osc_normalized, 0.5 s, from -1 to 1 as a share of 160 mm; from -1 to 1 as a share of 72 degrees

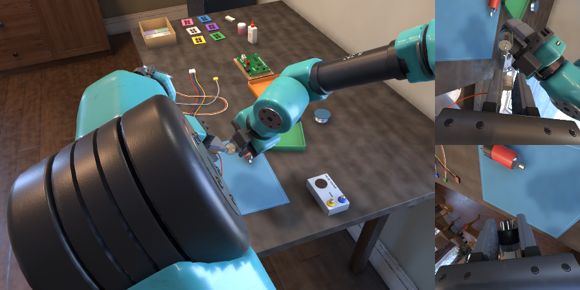R 774 32 130, 48 18 -86, -83 -21 -51, 29. L 713 127 207, 17 -76 -63, -3 -64 77, 17. Camera 222 302 708, 68 -26 -69, -39 -92 -4

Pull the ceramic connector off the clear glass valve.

[0.292, 0.147, -0.184, -0.284, -0.066, 0.344, 1.00, -0.257, 0.207, 0.107, -0.032, 0.106, -0.033, 0.99]
